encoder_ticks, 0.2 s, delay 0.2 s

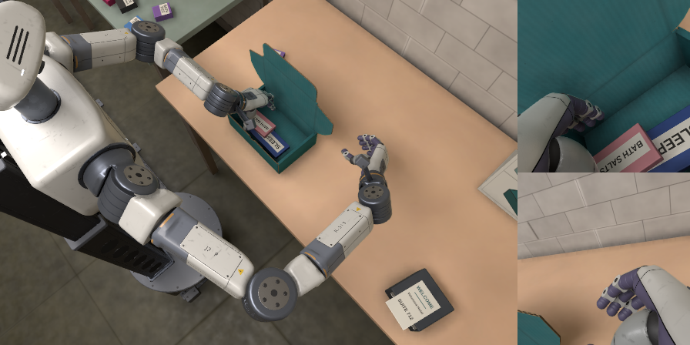R joints 42 74 -53 80 -40 40 173, 584 -398 986, 7 80 -59, 100 -9 0, 42, tips 15 19 124, 21 75 125, 4 75 125, -13 76 121, -28 78 109. L joints 59 5 -85 96 22 -93 86, 493 -97 876, 1 0 -100, -100 0 -1, 95, tips 15 8 124, 21 -102 125, 4 -102 125, -13 -103 122, -28 -102 104. Torso joints 730. Camera 140 -618 1933, 20 33 -92, 75 -66 -7
2524,2890,1446,2955,1589,2504,4011,42,15,19,124,21,75,125,4,75,125,-13,76,121,-28,78,109,2718,2109,1078,3145,2298,994,3024,95,15,8,124,21,-102,125,4,-102,125,-13,-103,122,-28,-102,104,730

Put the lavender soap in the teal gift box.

2525,2891,1446,2956,1588,2503,4012,42,15,19,124,21,75,125,4,75,125,-13,76,121,-28,78,109,2750,2244,1119,3310,2354,946,3007,96,15,8,124,21,-103,126,4,-102,125,-13,-103,122,-28,-102,104,730
